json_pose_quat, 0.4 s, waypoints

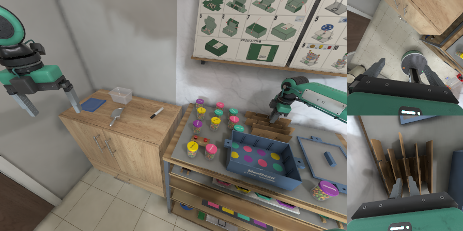R 620 -614 89, 7 -4 -100, -88 47 -8, 21. L 501 283 333, 0 0 -100, 0 -100 0, 110. Base. Camera 139 -13 574, 76 -10 -64, -14 -99 0
{"right": {"position": [0.620, -0.614, 0.089], "rotation": [0.018, -0.513, 0.858, -0.034], "gripper": 0.021}, "left": {"position": [0.501, 0.283, 0.333], "rotation": [0.000, 1.000, 0.000, -0.001], "gripper": 0.110}, "base": [0.000, 0.000, 0.000]}

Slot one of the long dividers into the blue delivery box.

{"right": {"position": [0.615, -0.612, 0.050], "rotation": [-0.001, -0.513, 0.859, -0.003]}, "base": [0.000, 0.000, 0.001]}
